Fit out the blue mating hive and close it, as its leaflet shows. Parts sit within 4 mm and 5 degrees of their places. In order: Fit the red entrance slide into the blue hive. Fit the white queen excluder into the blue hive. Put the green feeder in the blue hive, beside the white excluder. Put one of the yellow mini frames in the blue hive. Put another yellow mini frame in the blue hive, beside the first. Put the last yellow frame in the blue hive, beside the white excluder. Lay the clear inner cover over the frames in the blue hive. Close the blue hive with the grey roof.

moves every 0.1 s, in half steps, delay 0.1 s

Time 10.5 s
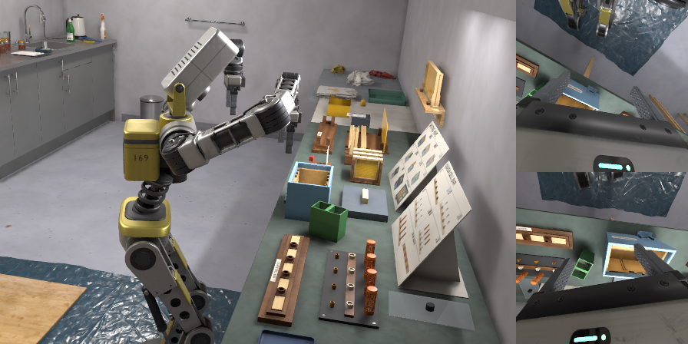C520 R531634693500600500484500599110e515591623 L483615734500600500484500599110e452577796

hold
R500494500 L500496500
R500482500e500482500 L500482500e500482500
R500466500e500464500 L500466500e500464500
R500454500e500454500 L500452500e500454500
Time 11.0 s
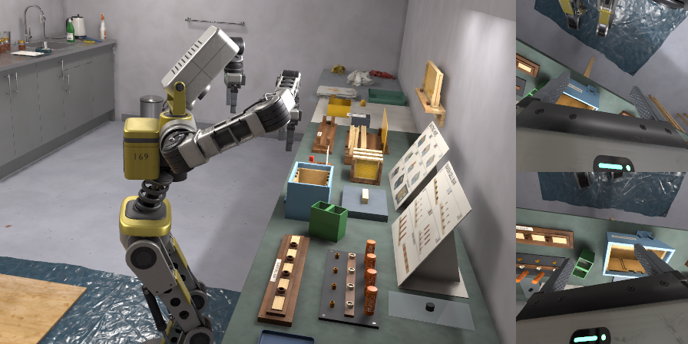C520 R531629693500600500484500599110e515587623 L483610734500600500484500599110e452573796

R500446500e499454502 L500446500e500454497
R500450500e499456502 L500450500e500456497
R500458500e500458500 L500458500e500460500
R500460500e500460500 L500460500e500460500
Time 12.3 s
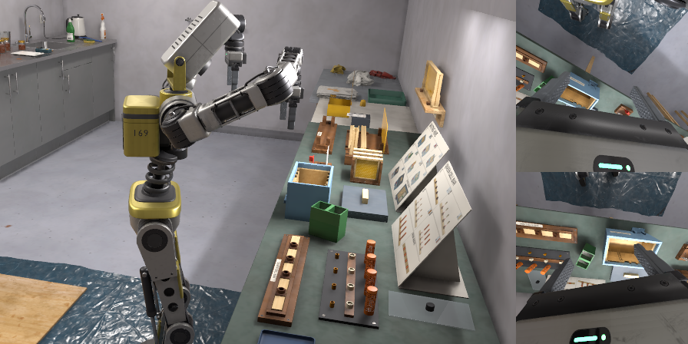C520 R531614693500600500484500599110e515570623 L483595733500600500484500599110e452556796

B500500514
B500500523
B500500532
R499500502 B500500540
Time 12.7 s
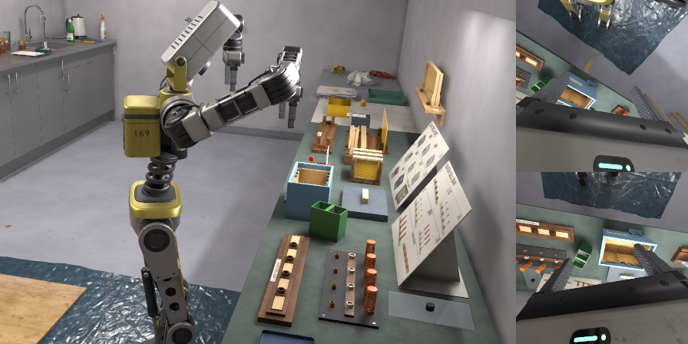C520 R530614701500600500476500597110e519570629 L480595737500600500476500597110e445556798

L499500502 B500500549
B500500556
R500500503 B500500562
B500500568
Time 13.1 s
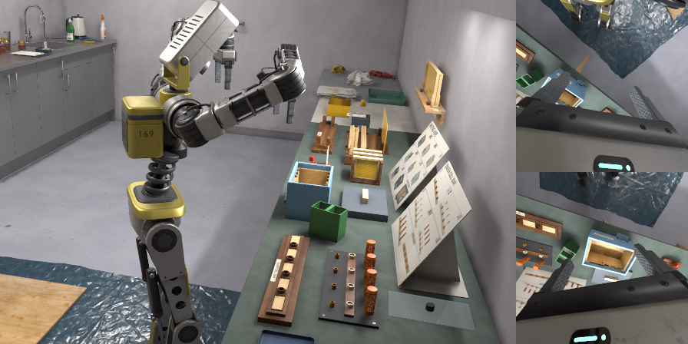C520 R527614715500600500462500593110e527570644 L472595744500600500462500593110e427556799

B500500573
B500500577
B500500580
B500500582
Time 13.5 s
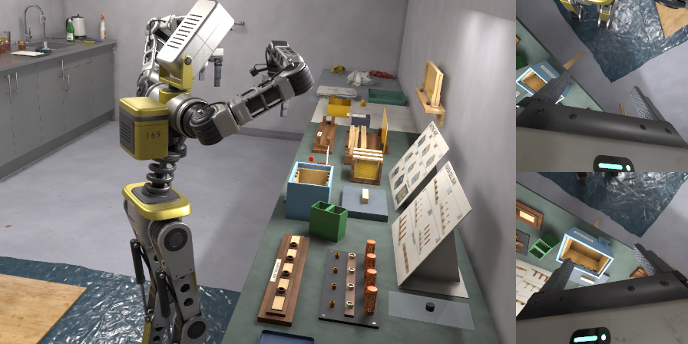C520 R519614737500600500442500582110e535570667 L458595752500600500442500582110e402556795

B500500583
B500500582
B500500581
B500500579
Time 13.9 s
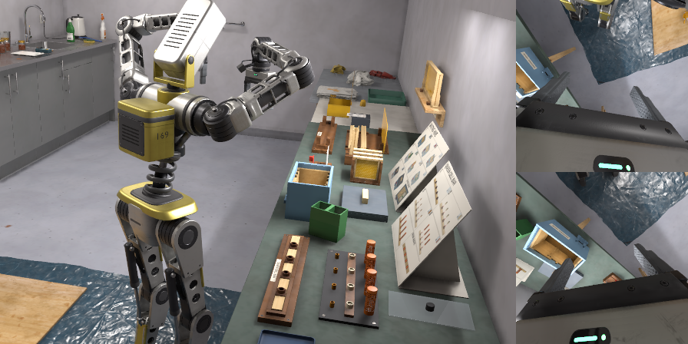C520 R504614757500600500424500565110e536570694 L442595757500600500424500565110e377556785

B500500576
B500500572
B500500567
B500500560
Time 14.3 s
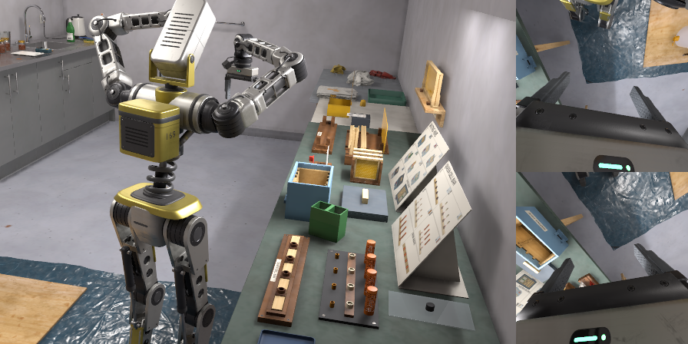C520 R487614771500600500412500547110e533570717 L426595758500600500412500547110e357556771

B500500553
B500500546
B500500538
R501500498 B500500530
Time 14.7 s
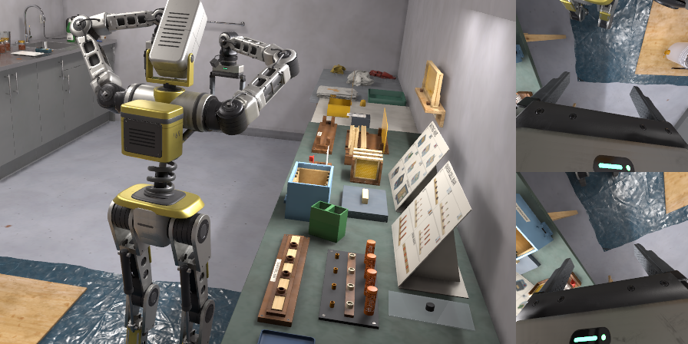C520 R475614779500600500406500534110e528570731 L416595757500600500406500534110e346556760

B500500521
B500500511
L503500500 B502500503
R503500500 B511500500
